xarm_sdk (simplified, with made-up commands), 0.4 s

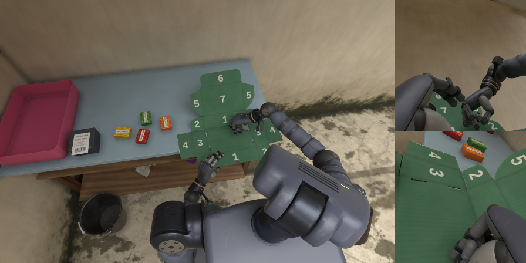R 554 -54 14, -13 12 -98, 37 93 6, 0, tips 21 43 81, 18 43 123, 6 43 74, -10 40 66, -22 39 60. L 396 39 28, 64 -75 -18, -33 -6 -94, 62, tips 15 -8 124, 23 -85 125, 6 -85 125, -10 -40 66, -22 -39 60. Base. Camera -15 152 972, 52 -1 -85, -5 -100 -2
right.set_servo_cartesian([553.9, -54.2, 14.0, 176.3, -9.7, 158.8])
right.set_gripper_position(0)
right.move_thumb(20.9, 43.3, 80.5)
right.move_index(18.0, 43.2, 122.9)
right.move_middle(6.2, 43.3, 74.2)
right.move_ring(-10.0, 40.3, 65.9)
right.move_little(-22.3, 38.9, 60.1)
left.set_servo_cartesian([395.8, 38.8, 28.1, -100.6, -16.9, -136.5])
left.set_gripper_position(547)
left.move_thumb(15.2, -8.5, 124.4)
left.move_index(23.3, -85.3, 125.3)
left.move_middle(6.5, -85.1, 125.3)
left.move_ring(-9.7, -40.4, 65.9)
left.move_little(-21.5, -39.2, 59.8)
base.move(0.0, 0.0, 0.0)

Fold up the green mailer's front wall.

right.set_servo_cartesian([552.7, -57.1, 0.7, 177.1, -9.9, 158.7])
right.move_thumb(21.4, 44.8, 81.4)
right.move_index(15.9, 56.0, 127.0)
right.move_middle(6.2, 43.2, 74.1)
right.move_ring(-10.1, 40.0, 66.4)
right.move_little(-22.3, 38.4, 60.3)
left.set_servo_cartesian([417.4, 38.5, 74.0, -101.8, -18.0, -137.4])
left.set_gripper_position(486)
left.move_thumb(15.3, -8.2, 124.4)
left.move_index(23.3, -85.5, 125.3)
left.move_middle(6.5, -85.6, 126.0)
left.move_little(-21.0, -39.4, 59.4)
base.move(0.2, 0.0, 0.0)
